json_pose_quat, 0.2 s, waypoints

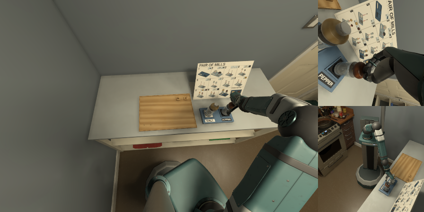R 611 341 183, 45 -20 -87, 40 92 -1, 21, tips 15 26 124, 24 63 126, 6 61 126. Base. Head 62 62. Camera -30 230 885, 22 42 -88, 88 -47 0
{"arm": {"position": [0.611, 0.341, 0.183], "rotation": [0.249, 0.198, 0.946, -0.056], "gripper": 0.021, "thumb": [0.015, 0.026, 0.124], "index": [0.024, 0.063, 0.126], "middle": [0.006, 0.061, 0.126]}, "base": [0.000, 0.000, 0.000], "head": [1.083, 1.081]}

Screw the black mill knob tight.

{"arm": {"position": [0.611, 0.340, 0.183], "gripper": 0.005, "thumb": [0.016, 0.035, 0.123], "index": [0.023, 0.060, 0.125], "middle": [0.006, 0.061, 0.125]}}
